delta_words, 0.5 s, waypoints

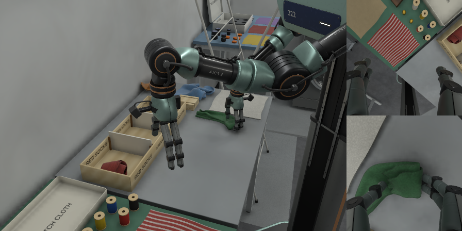R 257 777 1299, -4 99 11, 33 11 -94, 71, tips 0 -45 145, 12 43 146, -12 43 147. L -27 488 699, 0 100 0, -38 0 93, 126, tips 0 75 145, 12 -74 147, -12 -74 147. Base. Camera 800, -1 50 87, 100 1 0

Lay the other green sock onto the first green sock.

R near 4 tipaway 2 close 18t500510500i500491500m500491500 L near 1 tipaway 0 B500500500
